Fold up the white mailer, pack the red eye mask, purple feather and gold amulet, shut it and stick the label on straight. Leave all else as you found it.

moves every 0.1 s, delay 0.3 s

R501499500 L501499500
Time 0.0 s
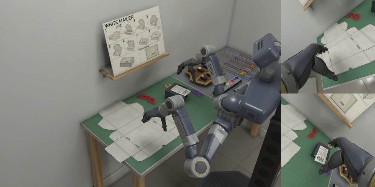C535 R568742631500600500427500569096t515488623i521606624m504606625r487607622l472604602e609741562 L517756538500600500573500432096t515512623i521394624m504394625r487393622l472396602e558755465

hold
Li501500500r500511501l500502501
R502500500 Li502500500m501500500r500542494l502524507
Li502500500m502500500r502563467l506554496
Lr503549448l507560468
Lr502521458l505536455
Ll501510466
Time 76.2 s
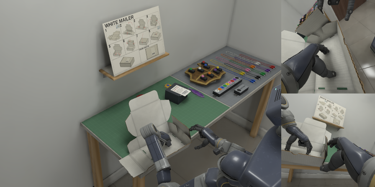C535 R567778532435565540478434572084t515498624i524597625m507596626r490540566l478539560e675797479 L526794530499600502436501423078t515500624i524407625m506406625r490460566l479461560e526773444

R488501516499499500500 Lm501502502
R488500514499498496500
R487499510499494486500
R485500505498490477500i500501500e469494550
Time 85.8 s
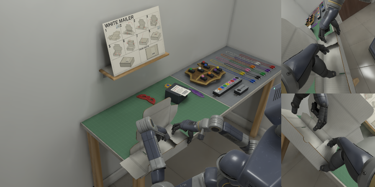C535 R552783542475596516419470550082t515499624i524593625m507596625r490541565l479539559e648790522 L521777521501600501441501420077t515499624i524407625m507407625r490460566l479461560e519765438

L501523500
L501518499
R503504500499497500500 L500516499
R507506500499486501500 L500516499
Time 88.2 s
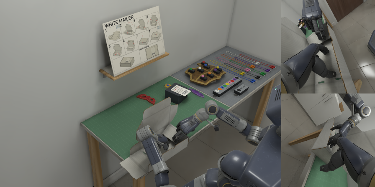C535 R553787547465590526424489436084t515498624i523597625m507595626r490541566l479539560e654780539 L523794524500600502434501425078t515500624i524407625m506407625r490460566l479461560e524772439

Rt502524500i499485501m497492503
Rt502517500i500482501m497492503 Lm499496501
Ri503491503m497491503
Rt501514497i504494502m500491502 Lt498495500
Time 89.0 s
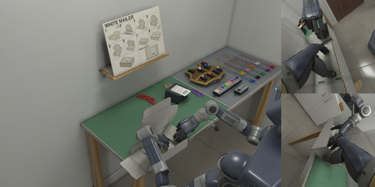C535 R554787547466590526423489437034t519533626i524585628m500579631r490541566l479539560e654780539 L523794524500600502434501425078t515500624i524407625m506407625r490460566l479461560e524772439

Rt498519493i501495501
Lt498493501
R496500498501500500500t498507497i497515498m504480492
R495500498504500496500t500523490i496509499m504473489r500500498l500500498 Lm499494502
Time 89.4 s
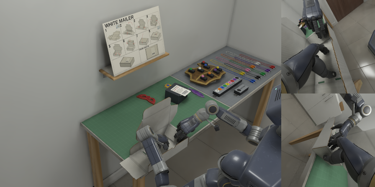C535 R554788547466590527423490437027t518537625i526580629m502576631r490541566l479539560e654780539 L523794524500600502434501424078t515501624i524407626m506407625r490460566l479461560e525772439

R495501498507500492500t503537479i497496499m502469485r500500497l501500497e490487513
R495502498509500490500t504542474i498486500m500476488r500500497 Lt499493501e502504496
R495502498509500489500r500500497l501501497 Lm499494501
R495504498509500489500t503541475m499475489r500500497
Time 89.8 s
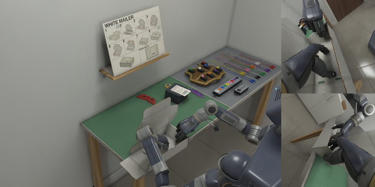C535 R554788547470591530423496436026t518536625i523588628m506566627r490541565l479539558e653779540 L523794524500600502435501424078t515500624i524407626m506407625r490460566l479461560e525772439

R497505498508500490500i500499500l500500498
R498504500t501541475r500501497l500500498 Lt499493501
R498502502500501498500t503542474m501476491l500500498
R498500502498502500500
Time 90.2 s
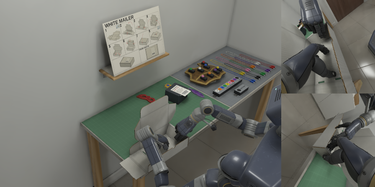C535 R553788547483589542425516436020t520537625i522575628m505567626r490541561l479540555e647772545 L523794524500600502435501424078t515500624i524407626m506407625r490460566l479461560e524772439

R498499501498502501500r500501498l500501498
R499498501499502501500
R499497501499502501500
R499496501498502501500m502474489r499501499l500501499
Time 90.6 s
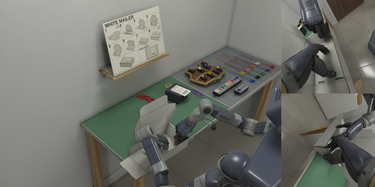C535 R554788548484589542425516436019t520538624i522575628m503568627r490541558l479540553e646771546 L523794524500600502435501424078t515500625i524407626m506407625r490460566l479461560e524772439

R499495501498502501500 Lt499493500
Lm499494501
Rt502538476m501472488
R498497499501501500500
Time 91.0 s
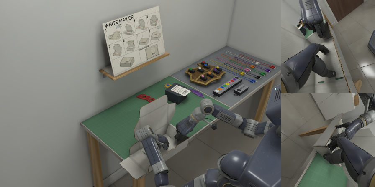C535 R554787548481590539425512436018t520540624i522575628m504569628r490542556l478541551e648772545 L523794524500600502435501424078t515500625i524407626m506407625r490460566l479461560e524772439

hold
Li500500499
Rt499535479i500502500m498473489
R498500498503501495500t498528485i500507500m498477491r500501499 Lt498492501
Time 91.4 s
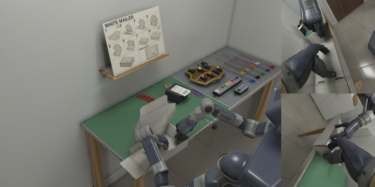C535 R554787548480590539424511436018t522540624i522575628m507569628r489543556l478542551e648773545 L523794524500600502434502425078t515500624i524407626m506406625r490460566l479461560e524772439

R498503498506501492500t497521490i501511500m499482494 Li500499500
R497505498507501491500t498518492i501511500m501485496
R498508499506502491500t497516493i501509499m501487497
R499508500504502494500t497514495i500507499m501489498
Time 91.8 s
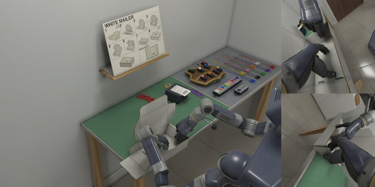C535 R554787548483589542425516436020t521539624i522580628m505569628r490543556l478542551e647772545 L523794524500600502435501424078t515500624i524407625m506407625r490460566l479461560e524772439

Lt499493501
Rt496512496i500503500m501486496
Rt496511496m501487495 Lm499495502
Rt497515495i500499500m501485495r500499501l501500501
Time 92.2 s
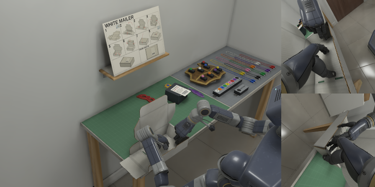C535 R553788547490587548426526438030t520536625i523592627m505568628r490543556l478542551e643769547 L523794524500600502435501424078t515499624i524406625m506406625r490460566l479461560e524772439

R501505502t498528488i500491501m500479492r500499502
R501504502499500499500t501541478i499483501m500473487 Lm499496501
R501503502498500500500t501541476i499485500m500472486r500501500 Lt499494501
R500502503498501501500t503540477i499491500 Lm500496501
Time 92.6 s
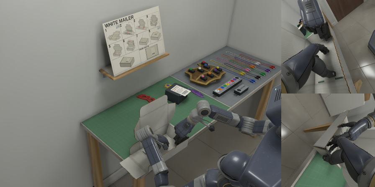C535 R553788547490587549426526438030t520535625i523593627m505567627r490543556l478542551e643769547 L523794524500600502435501424078t515499624i524406625m506406625r490460566l479461560e524772439

R499500502497501503500t504537478m505473486r500500499l500500499
R498498500495501505500t503533480r500500499
R498497499494501507500t502539480i500491496m502469486
R498496499494500507500t502540480 Lt499492501
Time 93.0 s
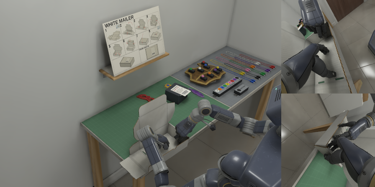C535 R554788549489588546425523438011t518543622i522576628m502562625r490543557l478542552e645770546 L523794524500600502435501424079t515501624i524406625m506407625r490460566l479461560e524772439

R498496499i500495497 Lm499494501
R497498498499501502500t501540477m498467482 Lt499491501
Lm499493502
hold
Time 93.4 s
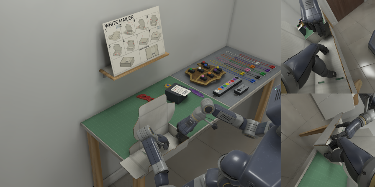C535 R555787549481590539424512436005t520545624i522567625m506562629r490543556l478542551e648773545 L523794524500600502435501424079t515501624i524406625m506407625r490460566l479461560e524772439

R497500498497500499500t500538478i500503500m497469482
R496501499487501495500t498531484i501507501m497472485r500500499
R495502501477502491500t498526488i501509502m498475487
R495503501472501490500t497523489i501508501m498477488
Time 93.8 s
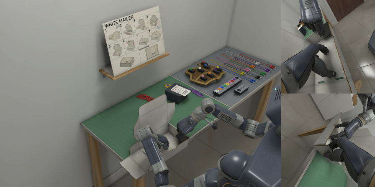C535 R555787549480590539424511436005t521545625i522568624m507562629r490543556l478542551e649773545 L523794524500600502435501424078t515500625i524406625m506407625r490460566l479461560e524772439

R495505501473501490500t498522491i500506501m499478490
R496508500483501492500t498522491i500505500m499480491
R497511498t499522491m498483492 Lm500493501
R497515498499501498500t500522492i500502500m500485493 Lt499492500
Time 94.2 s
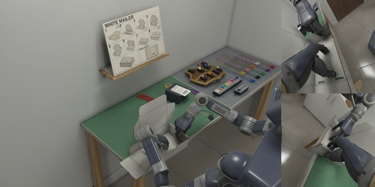C535 R554787549492599507424498435012t519542626i523578626m508560628r490543556l478542551e643769546 L523794524500600502435501424078t515500625i524406625m506407626r490460566l479461560e524772439

R497518498t500522492i500502500
R498521498t499522492m500486494
R498522498
R499522499t499522492i500501500 Lm500494501
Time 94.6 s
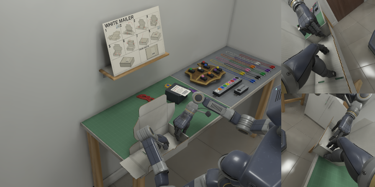C535 R554788548496600498423496436016t518539626i523582626m506558627r490543555l478542551e640767547 L523794524499600502435501424078t515499624i524406625m506406626r490460566l479461560e524772439

R499522499499500497500
Lt500493501m501495500
hold
Rt499521493i500501500m499489496
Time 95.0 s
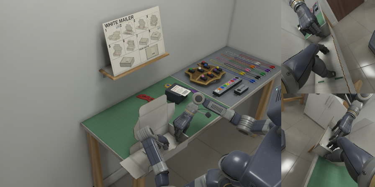C535 R553789548495600499423495436017t518538626i523583626m506556626r490543554l478542550e640767546 L523794524499600502435501424078t514499624i524406625m506406626r490460566l479461560e524772439

R497521501t499519494i500502500 Lt501493501
R496521503t499518495i500503500m499490497 Lm501496501
R497521502t498517495m500491497
R500521500t498517495i500502500m500492497r500500502 Lt501494501
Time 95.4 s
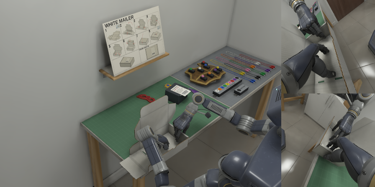C535 R553789548495600499424496436018t518537627i523584626m506556627r490543554l478542550e640767546 L523794524499600502435501424078t514499624i524406625m506406625r490460566l479461560e524772439

R503521498t498517495r500500503l500500501e506506498
R504521495t498516495i500501500m499493497 Lt502494501
R504520495i500501500r500499503
Rr500499503l501499501 Lm500497502
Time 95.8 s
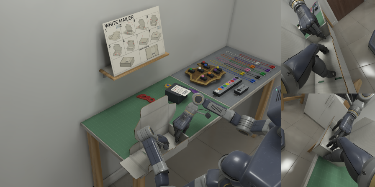C535 R553789548494600500424496436020t517536627i523587626m507555627r490543554l478542550e640767546 L523794524499600502435501424078t514499624i524406625m506406625r490460566l479461560e524772439

Rt500516496
Rr500499504l501499501
Rt501519495i500499500m500492497l501500502 L500516499
R502515498t502531488i500492500m499486493r500499505 L500513499
R501510499t505545478i499484499m498479488r500499504 L500509499
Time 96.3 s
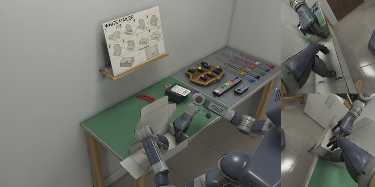C535 R553789548494600500423496436021t515536627i523588626m506555627r490543555l478541552e641768547 L523794524499600502435501424078t515500624i524406625m507406625r490460566l479461560e524772439

R500504500t506550472i499482498m497475485r500499502l500500499 L500505499
R499499501r500500501 L501501500
R501498502498500499500i500496499m497474484l500501498 L505501500500499499500
R505498502498499499500 L510501499500498500500t500497501
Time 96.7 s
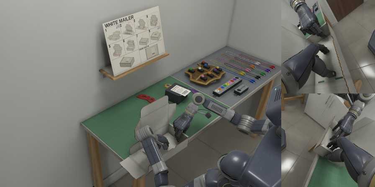C535 R554789548496600500424497436013t515538626i523576626m507556627r490543556l478541553e641767547 L523794524500600502435501424078t515499625i524406625m506406626r490460566l479461560e524772439

R509499501498498499500m497473483r500500499 L513501498500497500500m500499500
R509499502498498500500 L513502498500497499500
R506500502 L508507498t503499500m500501499
L503511499499499500500
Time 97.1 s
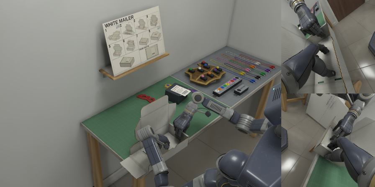C535 R555789549497600499425497434008t516540626i522568624m507557628r490543556l478542551e641766547 L524794524500600502436501423077t513497625i524406625m506404627r490460566l479461560e524773438

R501500501499501499500 L502516498499499500500t504500499m500502499
Rt504546473m497472482 L501519498t505500500
L500520497t506499500m500502500
Lt507498501
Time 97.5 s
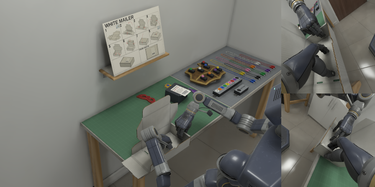C535 R557789549497600499427497432008t516540626i522569624m507558628r490544556l478542551e642767548 L527794524499600502438501422077t512498625i524406625m506405625r490460566l479461560e526774438

Rt504545474 Lm500501501
Lt508498502i500501501
R500497501t503537481m498476486 Lm500502502
R498483500499504500500t501515495m499490496 Lt509498502i499501501
R497467500499507500500t500499500i500501500m500501500r500500501 Lt509499500
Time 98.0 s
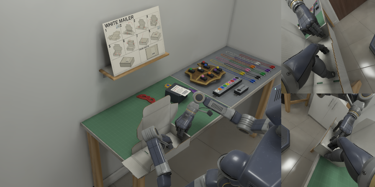C535 R557789549497600499427497432008t516541626i522569624m507558628r490544556l478542551e641766548 L527795525499600502438501422078t512499624i524406625m507406624r490460566l479461560e526774438

R498460501497508501500t500497500i500502500m500500499r500501500 Lt509498500i499500500
R501467503494509501500t500497500i500504500m500501499 Lm499501501
R505481511489516502500t500496500i500505501m500504499 Lt510498500
R508491518484523504500t499484499i500514501m500513498r500499502l500500503e520514498 Lt510498501
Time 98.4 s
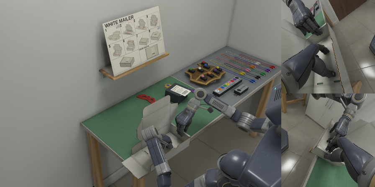C535 R556780550497600498423496436011t516539626i522569624m506561629r490544556l478542551e641765549 L527794525499600502437501422078t513500624i524407626m507407625r490460566l479461560e526774438

R510496519482525504500t499477499i501521501m500518498r500498504l501498505e524519495
R510497519482525504500t499482498i501515500m500514498r500497507l500499503 Lt511497501
R509498518482526505500i501505500m500507499r500498504l501498504 Li500500499
R509498517482526505500i501497499m500501499l501499504 Lt511497501
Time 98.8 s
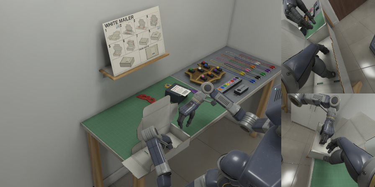C535 R559772555489597481409482462031t516529626i522581625m506569627r490544557l478542553e645765550 L527794525499600502437501422078t513500624i524407626m507407625r490460566l479461560e526774438

R510498517483525504500t500499500i500495500r500500502l501499503
R510497517483525504500i500494500l500500502 Lm499501502
R510497517482525504500i500494500r500500502 Lt512497501i500500501
R509498517482525504500i500494500
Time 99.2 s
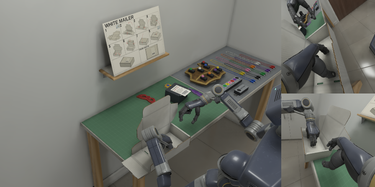C535 R563770562470588463405470506053t515515624i524588625m506579625r490541563l479539558e653775544 L527794525499600502437501422078t513500624i524407625m507407625r490460566l479461560e526774438

R508498518481527505500i500494500r500499501
R507498520479530505500r500499501 Lt512496501
R502498521481527505500i500498500
R494499521484523504500
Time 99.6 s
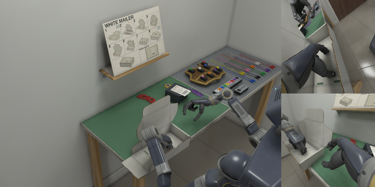C535 R567768569447573457418471550050t515515624i524581625m506578625r490541565l479539559e659783536 L527794525498600502437501422078t513500624i524407626m507407625r490460566l479461560e526774438

R482501523486520503500
R471502527487518503500e488494507 Lt513496501
R465503529488517503500e484490512
R463503526489515503500
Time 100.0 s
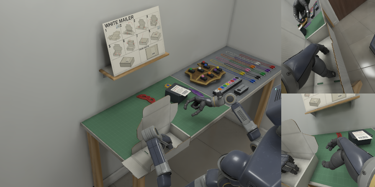C535 R567767579426557464447484583049t515515624i524578625m506578625r490540566l479539559e660789528 L527794525498600502437501422078t513500624i524407626m506407625r490460566l479461560e526774438

R464502511493505502500
R467501494497495500500 Lt513496500
R476500485499492500500
R487500482500493500500
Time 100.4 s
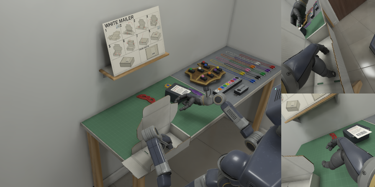C535 R552767591416547472467498594049t515515624i524578625m506578625r490540566l479539559e653785533 L527794525498600502437501422078t514500625i524407626m507407625r490460566l479461560e526774438

R500501481500495499500 Lm498500502
R508501481 Lt514496501
R509500480500497500500
R507500479500495500500
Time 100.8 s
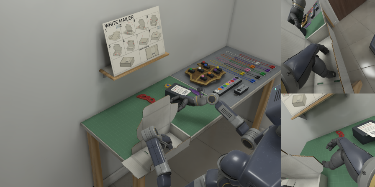C535 R544768585420547463458500591048t514515624i524578625m506578625r490540566l479539559e648782535 L527794525499600503437501422078t514500624i524407626m507407625r490460566l479461560e526774438

R503500478500492500500t502498500
R499500478500490500500t503497500
R494500479500487500500t503495501 Lt515495500
R488501480500484500500t503494501 Lm498500501
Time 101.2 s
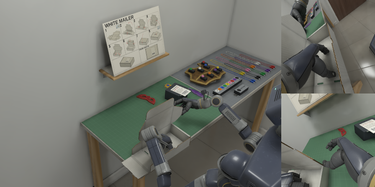C535 R548768576422547458452500588045t513518624i524578625m506578625r490540566l479539559e651785531 L527794525499600503437501423078t514500624i524407626m507407625r490460566l479461560e526774438

R483501483500483499500t503493501
R482500486500484499500t503493501 Lt515495501
R487500491500490500500
Rt502496500
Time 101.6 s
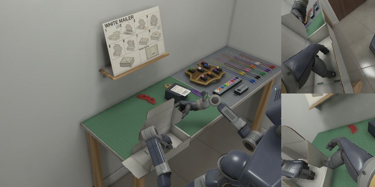C535 R545768567433547443435499576046t515518624i524578625m506578625r490540566l479539559e650784533 L527794525499600503437501423078t514500624i524407626m507406625r490460566l479461560e526774438

Rt502498500
Rt502500500
Rt501500500i500498500m500498500 Lt516495501
R496501497499501500500t499505500i500495500m500495500 Li500500499
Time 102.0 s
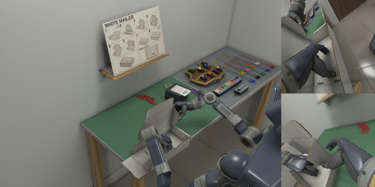C535 R542767564441547435426499567052t516512625i524578625m506578625r490540566l479539559e646780537 L527794525498600502437501423078t514500624i524407626m507406625r490460566l479461560e526774438

R491502494498502501500e501502498
R489503494499504501500t499505500i500495500m500495500
R490502497500505500500t500505500i500495500m500495500 Lm497501502
R491501498500505500500t500501499i500495500m500495500 Lt516496500i500500501
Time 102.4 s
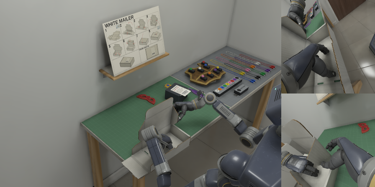C535 R541767564440546435426500568047t515513625i524575625m506575625r490540566l479539559e646780536 L527794525498600502437501423078t514500625i524407625m507406625r490460566l479461560e526774438

R491501499500505500500i500495500m500495500
R493501499500504500500i500495500m500495500 Lt517495500m498501502
R495501500i500495500m500495500 Lt517495500
R496501501500502500500i500495500m500495500
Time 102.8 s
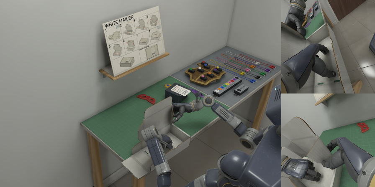C535 R537768562435545439431500573039t516515624i524569625m506569625r490540566l479539559e645781535 L527794525498600502436501423078t514500625i524406625m506407625r490460566l479461560e526774438

R496501501500503500500i500495500m500495500
R496501500i500495500m500495500 Lt517495500
R496501501500502499500i500495500m500495500
R497501501i500495500m500495500
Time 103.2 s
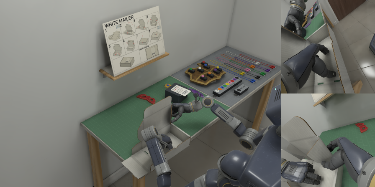C535 R535768563433545441434500575034t515514624i524562625m506562625r490540566l479539559e645781535 L527794525499600503436501423078t514500624i524407626m506406625r490460566l479461560e526774438

R498501500501501500500i500495500m500495500 Lt518495500
Ri500494500m500495500
Rt500506500i500496499m500499499
Rt500513499i499497498m500497498r500500499l500500499
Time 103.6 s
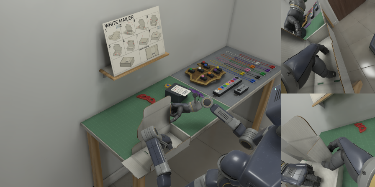C535 R535768563432545443436500577028t516514624i524556626m506556625r490540566l479539559e644781534 L527794525499600503436501423078t514500624i524407626m506406625r490460566l479461560e526774438

Rt500516499i499496498m499496498r500500498l500500498
Ri498495498m499495498 Lt518495501
Rt500511499i498492498m499493498r500501498l501500498
Rt501510498i498491497m500491497r500501498
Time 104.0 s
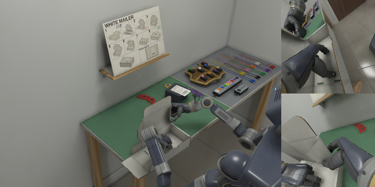C535 R534768563431546443436500577021t516518624i524554625m507554625r490540565l479539559e644782534 L527794525499600503436501423078t515500624i524407626m506406625r490460566l479461560e526774438

Rt501511498i498490497m500491497r500501498l500501498
Rt501512498m499491497r499500498
Rt501513497i498493498m499492497 Lm497502501
Rt501514496i498492497m499491496l500500499
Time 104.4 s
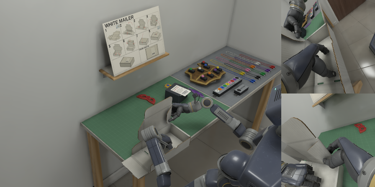C535 R534768563431546443436500577008t515526624i523549624m506549624r490541562l479539557e644782534 L527794525498600503436501423078t515499625i524407626m506406625r490460566l479461560e526774438

Rt501515496m499490496
Rt501517495i498492496m498490495 Lt519496500
Rt501518495r500501499
Rt501520494m497490494
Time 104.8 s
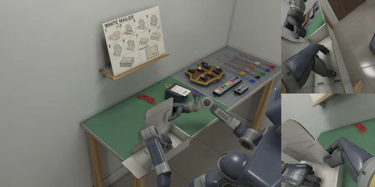C535 R534768563431546443436499577002t516529624i522545624m507546624r490541561l478540555e644782534 L527794525498600502436501423078t515500625i524407626m506406625r490460566l479461560e526774438

Rt501521493i498492496
Rt501522493i498491496m497489493l501500499 Lt518495499i500500499
Lm499501501
Rt501524492m497488492r500500499
Rt502525491m498487492 Lm500502501
